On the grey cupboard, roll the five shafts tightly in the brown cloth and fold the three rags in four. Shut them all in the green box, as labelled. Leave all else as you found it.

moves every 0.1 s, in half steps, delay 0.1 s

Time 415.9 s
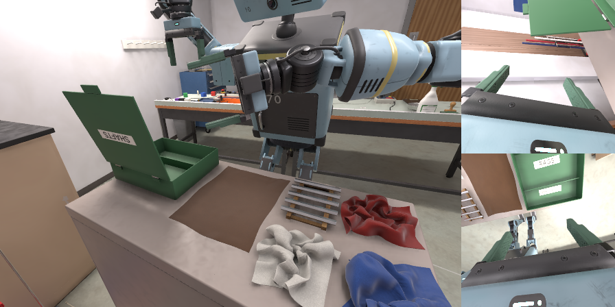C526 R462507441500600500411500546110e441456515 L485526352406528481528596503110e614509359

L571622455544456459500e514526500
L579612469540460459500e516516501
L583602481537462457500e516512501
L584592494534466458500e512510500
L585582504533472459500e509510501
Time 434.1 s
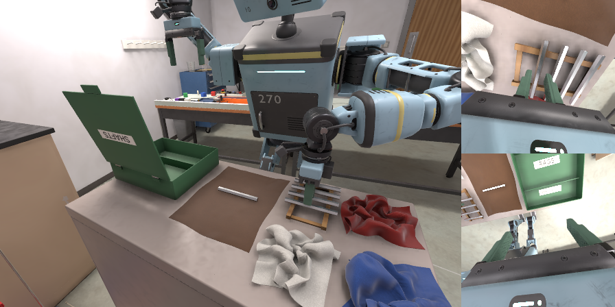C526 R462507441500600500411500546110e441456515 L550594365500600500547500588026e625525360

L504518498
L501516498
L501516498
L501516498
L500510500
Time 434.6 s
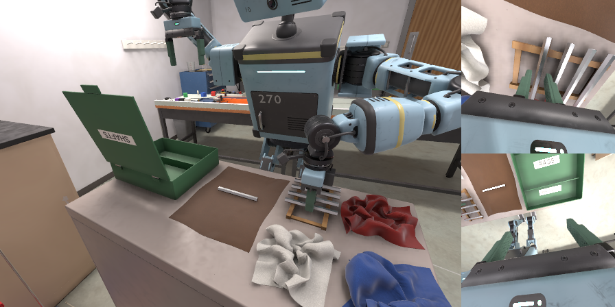C526 R462507441500600500411500546110e441456515 L551600365500600500547500588026e626528361

hold
L500500500
L500500500500500500493
hold
hold
hold
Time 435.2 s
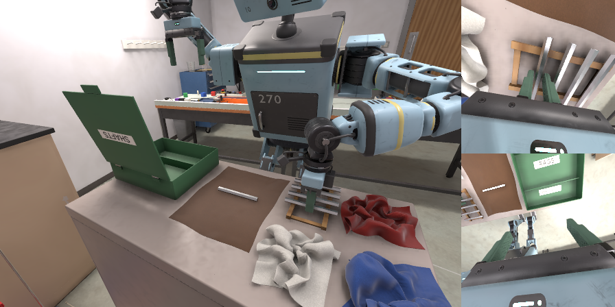C526 R462507441500600500411500546110e441456515 L551600365500600500547500588019e626528361

L500500500500500500493
hold
L500500500500500500495
hold
L500500500500500500495
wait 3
L499490502
L499480502
L497474501
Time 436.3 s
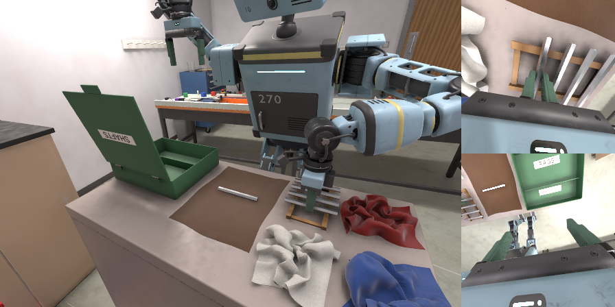C526 R462507441500600500411500546110e441456515 L551599365500600500547500588013e626527361

L492474505
L470472517
L448472531e444486491
L433482538
L428494542
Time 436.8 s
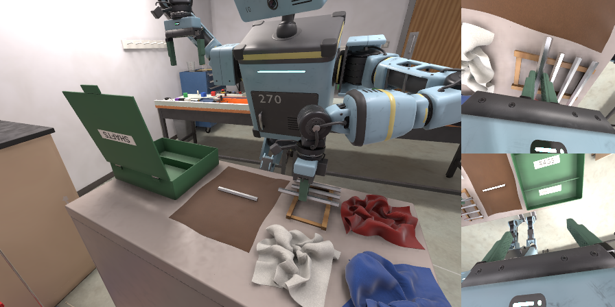C526 R463507441500600500411500546110e442456515 L543591369500600500547500588013e616525359

L427500544
L427498541
L428500542
L427500544e417500512
L426500543
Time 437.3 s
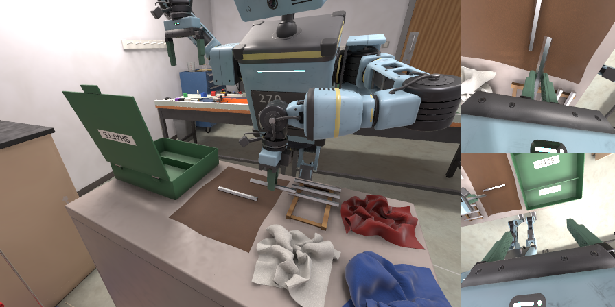C526 R462507441500600500411500546110e441456515 L523592381500600501547500588013e594527361

L429500541
L446510532
L463520521
L469524516
L472524515
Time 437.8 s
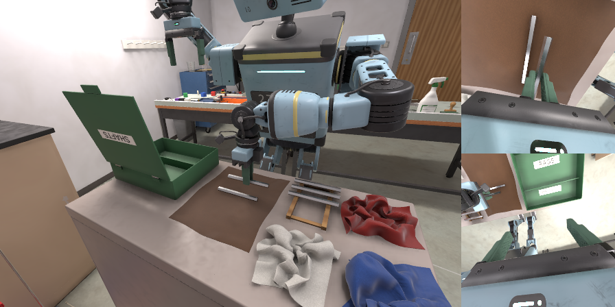C526 R462507441500600500411500546110e442456515 L507595390500600500547500588013e579530366

L481522512
L490520505
L496518502
L499518502
L500514500
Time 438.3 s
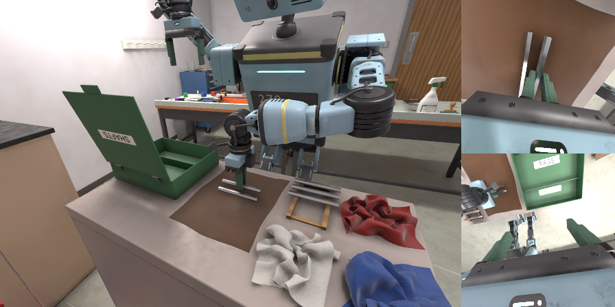C526 R462507441500600500411500546110e441456515 L504601392500600500547500588013e575534368

L500508500
L500506500
L500506500
hold
hold
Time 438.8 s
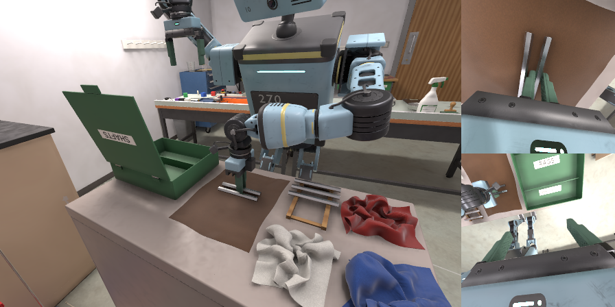C526 R462507441500600500411500546110e441456515 L504603392500600500547500588013e575535368

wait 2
L500500500500500500510
L500500500500500500506
hold
L500500500500500500497
L500498500
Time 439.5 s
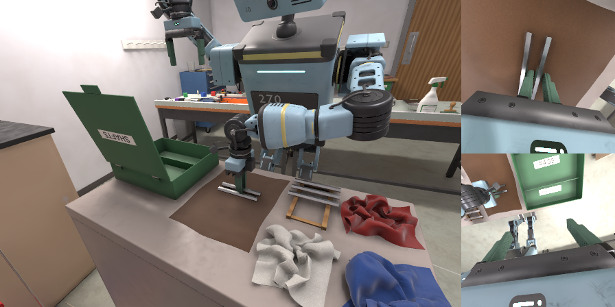C526 R462507441500600500411500546110e441456515 L503603392500600500547500588017e575535368

L501482498
L504464498e502474494
L504458498
L509460496498500499509
L536468487
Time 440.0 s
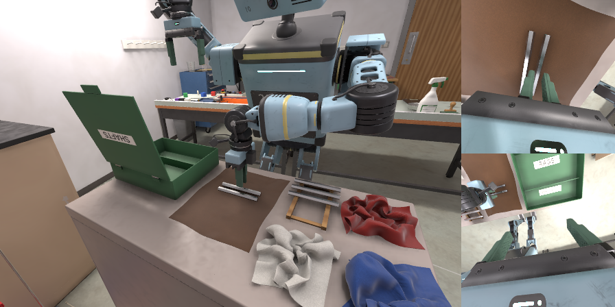C526 R462507441500600500411500546110e441456515 L504596392500600500547500588017e576531367

L566478478
L580490475
L580496475
L578500474e580490482
L577500475e582488486
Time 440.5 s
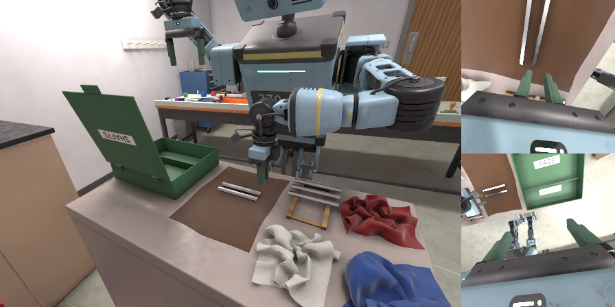C526 R462507441500600500411500546110e441456515 L525591385500600499547501588026e597527360

L580500475e584492491
L580500475e583492496
L580500475
L574500476
L558506480
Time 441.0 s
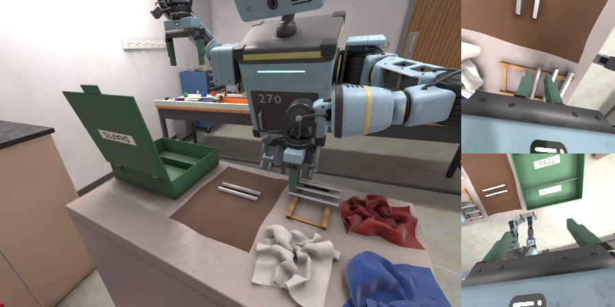C526 R462507441500600500411500546110e441456515 L545591379500600499547501588026e616525359

L540512482
L531514481
L527514484
L518516490
L508516495
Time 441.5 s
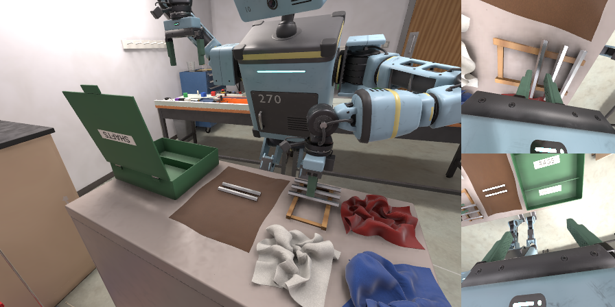C526 R463507441500600500411500546110e441456515 L555595374500600500547500588026e629526361

L501516498
L501518498
L503518499
L503516499
L501510498
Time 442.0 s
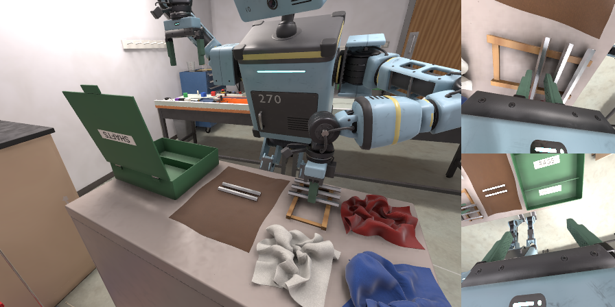C526 R462507441500600500411500546110e441456515 L556600374500600500547500588026e630528362

hold
hold
L499500502502500501493
hold
L500500500500500500492
hold
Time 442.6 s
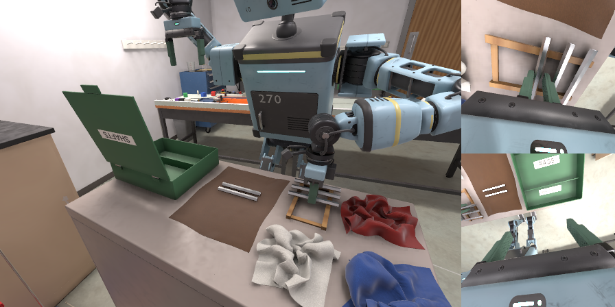C526 R462507441500600500411500546110e441456515 L556600374500600500547500588017e630529362

hold
L500500500500500500493
hold
L500500500500500500495
hold
L500500500500500500495
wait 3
L500490500
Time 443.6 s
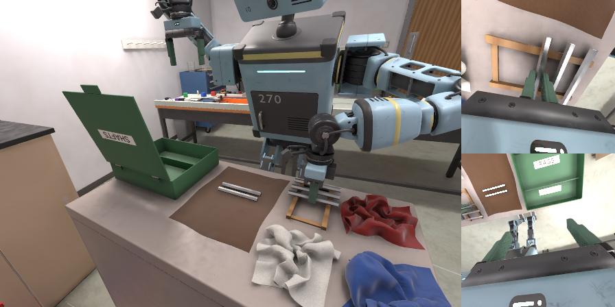C526 R462507441500600500411500546110e441456515 L556600374500600500547500588013e630529362

L497480501
L496474502
L492474505e493484496
L470470514e466482490
L445470527
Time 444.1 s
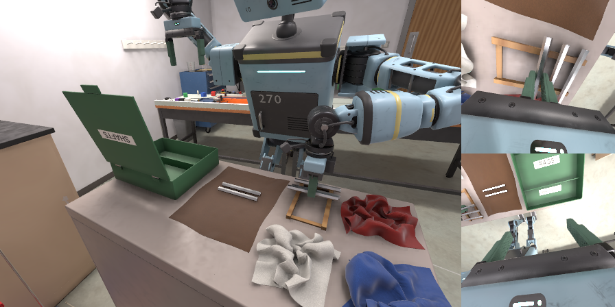C526 R463507441500600500411500546110e441456515 L553594375500600500547500588013e627525361

L431480534
L427494537
L426500538
L424500537
L424500537e413502507
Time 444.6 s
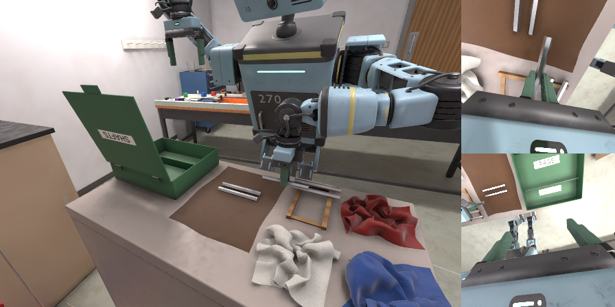C526 R462507441500600500411500546110e442456515 L533591385500600500547500588013e604527359

L424498537e414502512
L424498537e417502516
L427502537
L444510529
L461518520
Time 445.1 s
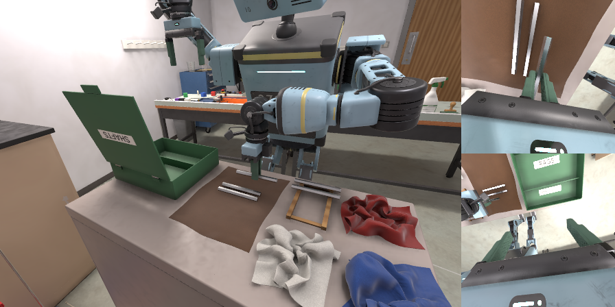C526 R462507441500600500411500546110e441456515 L514592394500600500547500588013e586528363

L469524516
L470524517
L481522512
L491520504
L497518501
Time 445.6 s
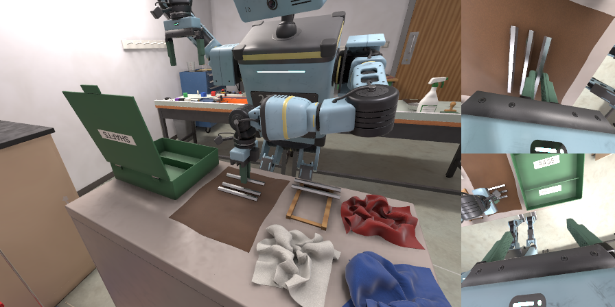C526 R462507441500600500411500546110e441456515 L507599398500600500547500588013e576533367

L499518502
L499514502
L500508500
L500506500
L500506500
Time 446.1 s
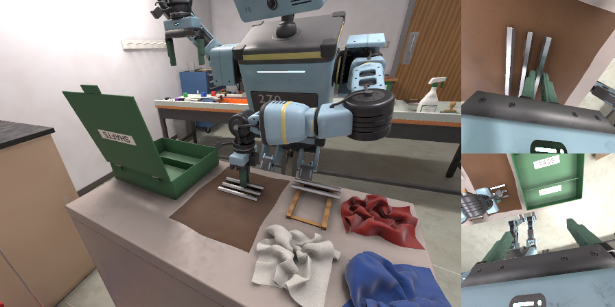C526 R462507441500600500411500546110e441456515 L507602398500600500547500588013e576535368

hold
hold
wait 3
L501500498500500500510
L501500498500500500506
L500500500
